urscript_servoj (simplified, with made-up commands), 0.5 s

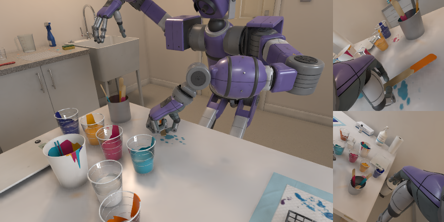R joints 32 122 32 115 109 -71 41, 449 -276 1135, 0 0 -100, 100 0 0, 96, tips 15 -12 123, 21 106 124, 4 106 125, -13 107 122. L joints 116 42 -83 98 78 -56 10, 580 65 875, 2 0 -100, -66 75 -1, 5, tips 18 -32 107, 19 -60 108, 6 -44 64, -10 -42 57. Torso joints 320. Camera 1045 468 1277, -69 -57 -46, -62 79 -5
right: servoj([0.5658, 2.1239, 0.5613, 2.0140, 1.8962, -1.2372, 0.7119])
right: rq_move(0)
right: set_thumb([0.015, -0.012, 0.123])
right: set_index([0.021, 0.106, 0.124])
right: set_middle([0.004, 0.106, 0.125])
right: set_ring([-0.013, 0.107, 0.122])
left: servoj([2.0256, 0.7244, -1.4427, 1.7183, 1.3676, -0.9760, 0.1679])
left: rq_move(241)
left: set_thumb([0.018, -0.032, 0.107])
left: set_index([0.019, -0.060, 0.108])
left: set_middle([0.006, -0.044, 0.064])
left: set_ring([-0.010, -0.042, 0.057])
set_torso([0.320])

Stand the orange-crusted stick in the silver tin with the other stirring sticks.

right: servoj([0.5641, 2.1224, 0.5595, 2.0163, 1.8937, -1.2351, 0.7134])
left: servoj([2.0943, 0.7610, -1.3994, 1.9012, 1.2287, -0.9317, 0.1631])
left: rq_move(255)
left: set_thumb([0.018, -0.039, 0.102])
left: set_index([0.020, -0.052, 0.103])
left: set_middle([0.006, -0.045, 0.063])
left: set_ring([-0.010, -0.042, 0.056])
set_torso([0.321])
